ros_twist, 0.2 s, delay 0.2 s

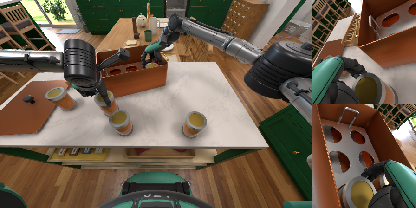R 646 20 101, -1 1 -100, 42 91 0, 76, tips 16 1 125, 24 93 126, 7 91 126, -10 42 58, -22 41 52. L 415 205 114, 0 0 -100, -71 -70 0, 62, tips 15 -8 124, 24 -85 125, 7 -84 125, -10 -42 56, -22 -42 51. Base. Head 0 43. Camera 150 0 417, 61 0 -79, 0 -100 0

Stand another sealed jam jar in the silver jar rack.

right_twist: {linear: {x: -0.008, y: -0.004, z: 0.136}, angular: {x: 0.00, y: 0.00, z: 0.02}}
right_gripper: {position: 0.078}
right_thumb: {thumb_x: 0.000, thumb_y: 0.000, thumb_z: 0.000}
right_index: {index_x: 0.000, index_y: 0.006, index_z: 0.001}
right_middle: {middle_x: -0.003, middle_y: 0.005, middle_z: -0.003}
right_ring: {ring_x: 0.000, ring_y: 0.000, ring_z: 0.005}
right_little: {little_x: 0.004, little_y: -0.007, little_z: 0.015}
left_twist: {linear: {x: 0.048, y: -0.045, z: 0.154}, angular: {x: 0.00, y: -0.03, z: -0.45}}
left_gripper: {position: 0.047}
left_thumb: {thumb_x: 0.000, thumb_y: 0.000, thumb_z: 0.000}
left_index: {index_x: 0.000, index_y: 0.000, index_z: 0.000}
left_middle: {middle_x: 0.000, middle_y: 0.000, middle_z: 0.000}
left_ring: {ring_x: 0.000, ring_y: 0.000, ring_z: 0.000}
left_little: {little_x: 0.000, little_y: 0.000, little_z: 0.000}
cmd_vel: {linear: {x: 0.000, y: 0.000}, angular: {z: 0.00}}
head: {pan: 0.00, tilt: 0.00}
